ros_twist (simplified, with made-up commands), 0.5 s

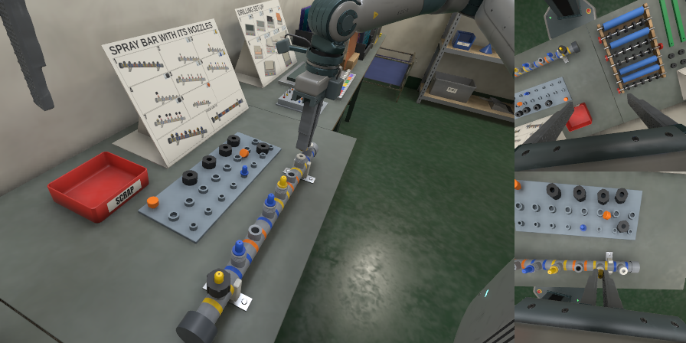R 489 -288 121, 0 0 -100, 11 -99 0, 12. L 594 221 319, 0 0 -100, 0 100 0, 128. Base. Camera 243 244 470, 45 -65 -61, -77 -63 10

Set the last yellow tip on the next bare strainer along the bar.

right_twist: {linear: {x: 0.000, y: 0.000, z: -0.026}, angular: {x: 0.00, y: 0.00, z: 0.00}}
right_gripper: {position: 0.000}
left_twist: {linear: {x: 0.000, y: 0.000, z: 0.000}, angular: {x: 0.00, y: 0.00, z: 0.00}}
left_gripper: {position: 0.128}
cmd_vel: {linear: {x: 0.000, y: 0.000}, angular: {z: 0.000}}
